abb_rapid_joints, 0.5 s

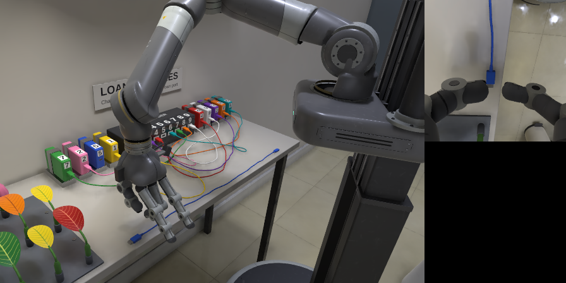R joints 15 72 57 108 121 -62 124, 486 259 74, -6 3 -100, -90 43 7, 15, tips 0 -20 158, 30 125 157, 0 18 160, -30 125 156. Torso joints 869. Base. Camera 223 848 608, 16 -88 -46, -97 -22 8
MoveAbsJ [15.2,71.7,57.0,107.9,121.1,-61.6,123.5], vmax, fine, tool0;
g_MoveTo 14.6;
Set_thumb [0.0,-20.0,157.6];
Set_index [30.3,125.1,156.5];
Set_middle [0.0,17.9,159.9];
Set_ring [-30.3,124.9,156.4];
Set_torso [868.6];
Set_base [0.0,0.0,0.0];

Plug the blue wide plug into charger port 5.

MoveAbsJ [14.1,73.4,55.1,106.9,118.7,-59.6,124.1], vmax, fine, tool0;
g_MoveTo 22.0;
Set_thumb [0.0,-24.0,157.6];
Set_index [30.3,125.0,156.6];
Set_middle [0.0,21.9,159.9];
Set_ring [-30.3,125.5,156.0];
Set_base [0.1,0.0,0.0];
